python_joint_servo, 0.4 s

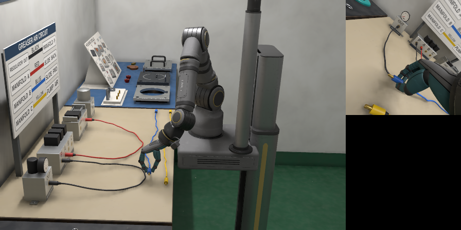R joints -45 18 27 128 -67 50 135, 273 304 864, 2 7 -100, 98 -19 1, 9, tips 13 30 103, 20 50 105, 5 52 105. Torso joints 519. Base. Camera 195 1597 1558, 0 -94 -35, -100 -1 3
arm.servo_j([-0.790, 0.314, 0.471, 2.232, -1.165, 0.865, 2.355])
arm.gripper.move(0.009)
arm.move_thumb(0.013, 0.030, 0.103)
arm.move_index(0.020, 0.050, 0.105)
arm.move_middle(0.005, 0.052, 0.105)
torso.move(0.519)
base.move(0.000, 0.000, 0.000)

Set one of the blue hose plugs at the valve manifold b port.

arm.servo_j([-0.647, 0.264, 0.416, 2.122, -0.911, 0.947, 2.208])
arm.gripper.move(0.000)
arm.move_thumb(0.015, 0.042, 0.099)
arm.move_index(0.018, 0.041, 0.103)
arm.move_middle(0.005, 0.047, 0.102)
